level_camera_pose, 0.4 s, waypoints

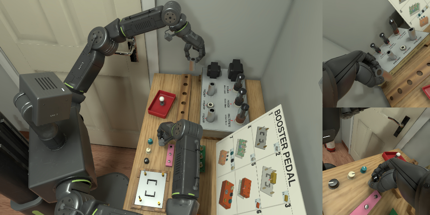R -23 774 458, -23 97 -9, -32 1 95, 14, tips 13 26 105, 20 53 105, 5 53 105, -8 33 50, -18 33 45. L 109 614 740, 0 100 0, -97 0 26, 19, tips 13 -21 104, 20 -53 106, 5 -51 105, -8 -36 47, -18 -35 43. Base. Camera 809, -3 78 62, 100 4 0
R494694365477597491468501595014t500500500i500500500m500500500r500500500l500500500 L527653435500600500403500526019t500500500i500500500m500500500r500500500l500500500 B500500500

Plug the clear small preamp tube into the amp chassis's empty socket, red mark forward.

R494684365477597491468501595001t501511496i499495499m500493498r500501498l500501499 L527654435500600500403500526003t502490498i499509498m500500501l501501501
